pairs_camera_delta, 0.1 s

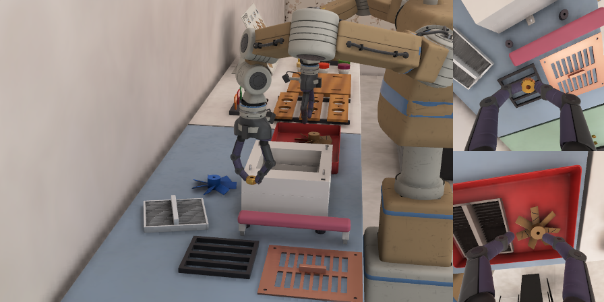R 264 -113 2318, -1 94 35, 33 -33 89, 48, tips 0 -32 146, 0 32 146. L 59 59 1637, 0 94 34, 84 18 -51, 17, tips 0 17 145, 0 -17 145. Base. Camera 1576, 0 -94 -35

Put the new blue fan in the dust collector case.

R: position x=-38 y=-16 z=-28 rotation rx=+0.0 ry=+0.1 rz=-0.4 grip=+1 thumb thumb_x=+0 thumb_y=+0 thumb_z=+0 index index_x=+0 index_y=+0 index_z=+0 | L: position x=-1 y=+0 z=+0 rotation rx=+0.0 ry=-0.1 rz=+0.2 grip=-15 thumb thumb_x=+0 thumb_y=-32 thumb_z=-18 index index_x=+0 index_y=+47 index_z=-35 | base forward=+0 left=+0 turn_left=+0.0
